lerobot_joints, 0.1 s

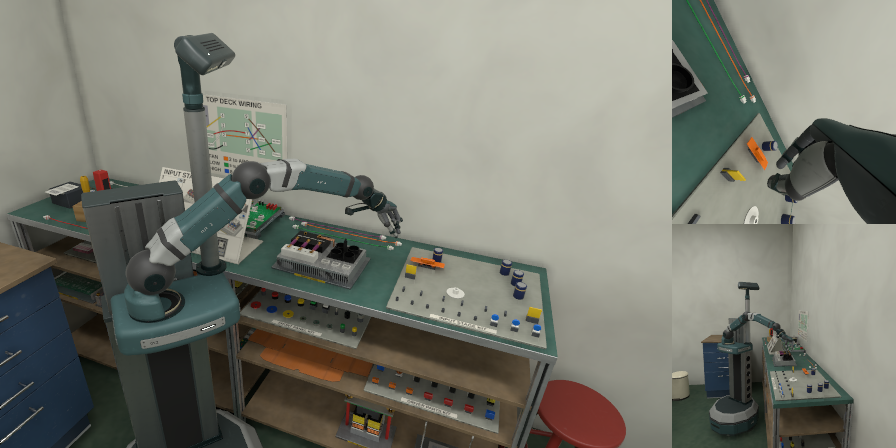R joints -91 47 62 24 -43, 60 771 192, 41 30 -86, -56 83 3, 4, tips 15 33 125, 16 60 125, 6 44 74. Torso joints 608. Base. Camera 1067 -53 867, -77 45 -45, 48 87 4
{"j1.pos": -90.9, "j2.pos": 47.1, "j3.pos": 61.7, "j4.pos": 23.5, "j5.pos": -43.0, "grip.pos": 4, "thumb_x.pos": 14.9, "thumb_y.pos": 32.8, "thumb_z.pos": 124.7, "index_x.pos": 15.5, "index_y.pos": 60.5, "index_z.pos": 125.2, "middle_x.pos": 6.3, "middle_y.pos": 43.8, "middle_z.pos": 74.1, "t1.pos": 607.9, "forward.pos": 0.0, "left.pos": 0.0, "turn_left.pos": 0.0}

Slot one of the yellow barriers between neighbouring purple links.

{"j1.pos": -90.0, "j2.pos": 52.8, "j3.pos": 63.7, "j4.pos": 9.0, "j5.pos": -49.7, "grip.pos": 4, "thumb_x.pos": 14.9, "thumb_y.pos": 32.7, "thumb_z.pos": 124.7, "index_x.pos": 15.1, "index_y.pos": 60.9, "index_z.pos": 125.3, "middle_x.pos": 6.3, "middle_y.pos": 43.7, "middle_z.pos": 74.1, "t1.pos": 607.9, "forward.pos": 0.0, "left.pos": 0.0, "turn_left.pos": 0.0}
